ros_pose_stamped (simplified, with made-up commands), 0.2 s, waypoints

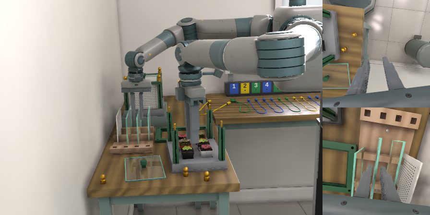R 704 -123 112, 2 0 -100, 99 14 2, 20. L 422 388 194, 0 -1 -100, -38 93 -1, 33. Base. Camera 334 1522 586, 15 -96 -25, -99 -14 -5
right_pose: {position: {x: 0.7042, y: -0.1235, z: 0.1122}, orientation: {x: 0.657, y: 0.754, z: 0.005, w: 0.007}}
right_gripper: {position: 0.0198}
left_pose: {position: {x: 0.4220, y: 0.3882, z: 0.1940}, orientation: {x: 0.193, y: -0.981, z: 0.003, w: 0.001}}
left_gripper: {position: 0.0328}
base: {forward: 0.0000, left: 0.0000, turn_left: 0.000}

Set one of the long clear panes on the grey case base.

right_pose: {position: {x: 0.7039, y: -0.1239, z: 0.1121}, orientation: {x: 0.657, y: 0.754, z: 0.006, w: 0.009}}
left_pose: {position: {x: 0.4220, y: 0.3883, z: 0.1940}, orientation: {x: 0.193, y: -0.981, z: 0.003, w: 0.001}}
base: {forward: 0.0000, left: 0.0001, turn_left: 0.000}
